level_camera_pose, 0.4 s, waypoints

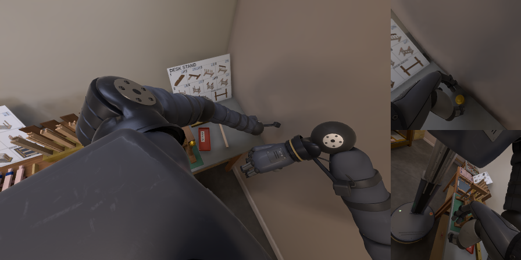R 196 477 105, -3 100 -2, -99 -4 -13, 29, tips 15 25 124, 24 69 125, 6 69 125, -10 41 66, -21 39 59. L 359 770 441, 28 96 1, -3 2 -100, 38, tips 15 -20 124, 23 -73 125, 7 -74 125, -10 -40 66, -22 -39 59. Base. Head 54 61. Camera 801, 0 88 48, 100 0 0
R549619276497600498401496487029t500500500i500500500m500500500r500500500l500500500 L590693360528596501497502400038t500500500i500500500m500500500r500500500l500500500 B500500500 E500500

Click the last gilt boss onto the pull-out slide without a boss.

R549619276497600498401496486029i500499500m501500500 L590697360527596501497502400038m500501500
